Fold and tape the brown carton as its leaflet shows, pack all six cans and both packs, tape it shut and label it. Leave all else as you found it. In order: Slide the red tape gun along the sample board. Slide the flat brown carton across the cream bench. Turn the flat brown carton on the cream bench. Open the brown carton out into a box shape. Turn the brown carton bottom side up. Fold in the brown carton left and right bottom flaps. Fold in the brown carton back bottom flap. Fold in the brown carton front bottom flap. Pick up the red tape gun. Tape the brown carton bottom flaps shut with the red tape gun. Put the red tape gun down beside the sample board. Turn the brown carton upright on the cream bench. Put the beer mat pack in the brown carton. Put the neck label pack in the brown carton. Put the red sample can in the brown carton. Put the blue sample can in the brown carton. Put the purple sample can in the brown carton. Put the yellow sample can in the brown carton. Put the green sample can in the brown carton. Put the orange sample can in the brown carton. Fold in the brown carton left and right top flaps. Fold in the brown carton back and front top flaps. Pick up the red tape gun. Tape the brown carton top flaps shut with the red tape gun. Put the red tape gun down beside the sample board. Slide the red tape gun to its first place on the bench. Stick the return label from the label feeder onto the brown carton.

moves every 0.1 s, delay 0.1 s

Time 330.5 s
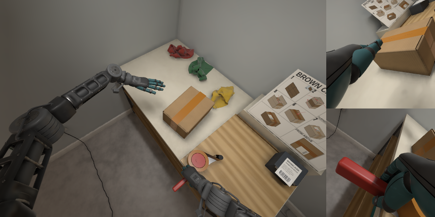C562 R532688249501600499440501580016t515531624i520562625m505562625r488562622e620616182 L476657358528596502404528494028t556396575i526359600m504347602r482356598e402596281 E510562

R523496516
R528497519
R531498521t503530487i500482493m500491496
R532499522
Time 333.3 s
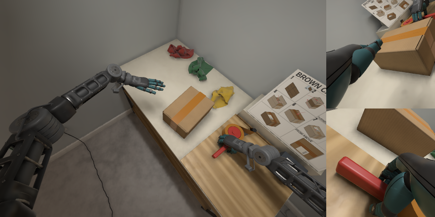C562 R587688288500600500439500579047t515516624i521578626m504577625r488577622e631596197 L476657358528596502404528494028t556396575i526359600m504347602r482356598e402596281 E510562

R500498500
R500490500
R500480500
R500474500
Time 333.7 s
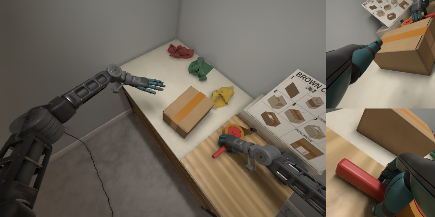C562 R587685288500600500439500579046t515516624i521577626m504577625r488578622e632594196 L476657358528596502404528494028t556396575i526359600m504347602r482356598e402596281 E510562

R500474500
R500483501
hold
hold
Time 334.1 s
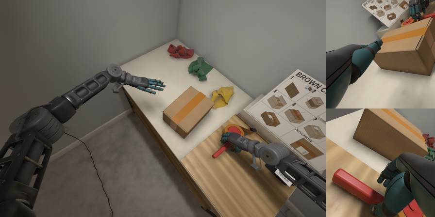C562 R587677288500600500439500579046t515516624i521577626m504577625r488578622e634590195 L476657358528596502404528494028t556396575i526359600m504347602r482356598e402596281 E510562

hold
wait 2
R503490496505506499500 L488497490500498501500
R506481493510512498500 L478494481500496502500
R506480490511513499500 L475495478499495502500
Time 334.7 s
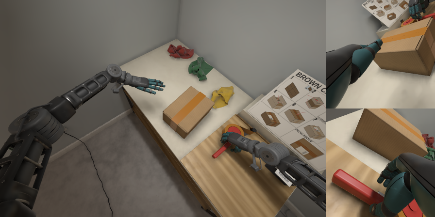C562 R588675287502600505443497582046t515516624i521577626m504577625r488578622e635586191 L473656355527596502404527492028t556396575i526359600m504347602r482356598e395595277 E510562

R505487492509511500500 L482496483499496501500
R507490495508510499500 L486496488499496501500
R507491494508510499500 L486496488499496502500
R506491492509510499500 L485497487499497502500
